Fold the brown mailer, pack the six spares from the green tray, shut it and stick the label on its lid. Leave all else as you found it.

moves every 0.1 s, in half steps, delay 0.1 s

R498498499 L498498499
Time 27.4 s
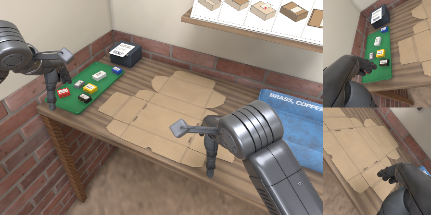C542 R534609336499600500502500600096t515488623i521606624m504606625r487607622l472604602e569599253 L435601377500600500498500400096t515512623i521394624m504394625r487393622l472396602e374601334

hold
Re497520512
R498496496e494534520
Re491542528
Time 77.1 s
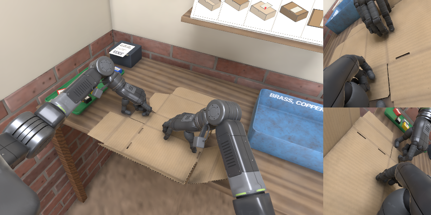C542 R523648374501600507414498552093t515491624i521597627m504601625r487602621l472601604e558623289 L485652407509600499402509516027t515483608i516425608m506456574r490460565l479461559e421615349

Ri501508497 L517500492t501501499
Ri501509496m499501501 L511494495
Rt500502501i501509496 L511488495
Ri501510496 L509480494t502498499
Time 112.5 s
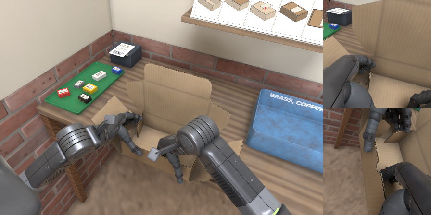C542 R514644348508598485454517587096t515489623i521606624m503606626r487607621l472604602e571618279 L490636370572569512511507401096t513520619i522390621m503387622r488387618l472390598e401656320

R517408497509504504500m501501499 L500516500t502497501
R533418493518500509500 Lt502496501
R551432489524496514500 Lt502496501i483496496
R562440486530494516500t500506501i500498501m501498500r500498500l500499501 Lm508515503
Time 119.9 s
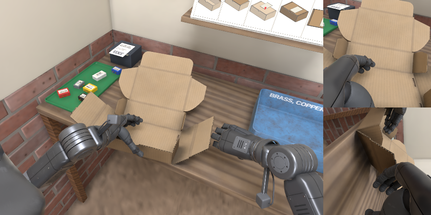C542 R559631359520576562408493538045t515517624i521577626m504577625r487577622l472579610e585617250 L491638370571570511512504401096t514520619i521387620m504386621r488385617l472387596e402656319

R502432497475510519500t500482500i500517500m500517500r500516500l501512497 L493488481t502502499l498494493
R491428499472510520500t501482499i500514500m500517500r500516500l500513494 L492486480m500499500l499495494
R484432502472508520500t501486498i500510499m500514500r500514500l499511495 L492482480l499498497
R469442510471506519500i500508498l499509495 L492476483l501503503
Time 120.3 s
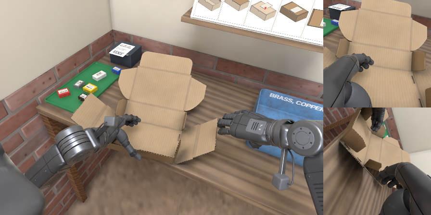C542 R560618357513587548411489545088t515495624i521598626m504598626r487598622l473596607e585611257 L490636367571569511512504401096t515523617i521383617m504383618r488382615l471381590e402657318

R451454520470502516500t500497499 L493468486l501504504
R428468531469498510500 L491460489l501503503e510484524
R411480539471494507500 L489454495497502501500
R402490542476492503500 L487452506l500501501
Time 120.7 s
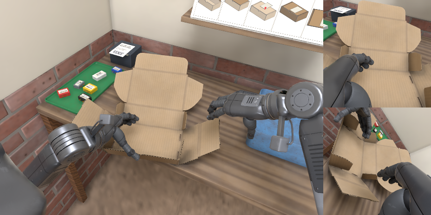C542 R551609360503596528413489549096t515488623i521606624m504606626r487607622l473602604e580603272 L489630364571569511512504401096t515524617i521383617m504382618r488382615l472385594e404655321

R399496543479492503500 L484452513493500500500
R399504543483490500500e439476572 L480454525489500502500
R400512541487490498500 L480456537486502503500
R398516540491490499500 L477456549483502503500
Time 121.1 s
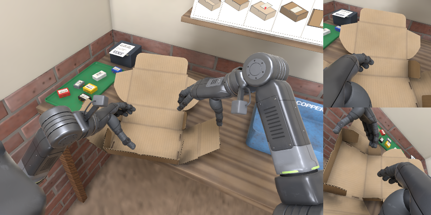C542 R531609369500599512411495545096t515488623i521606624m504606626r487607622l473601604e568598289 L486621366571570507511499401096t515524617i521383617m504382618r488382615l472385595e407650328

R401522537494490498500 L473460559481502504500
R410528534497490498500 L470464566478500504500
R421534529498492499500 L469468571476500503500t500499501i500502502m500502502r500503502l500502502
R442544521498494499500 L468478577473502504500t500495503i500504503m500505503r500505503l500504503e480436547
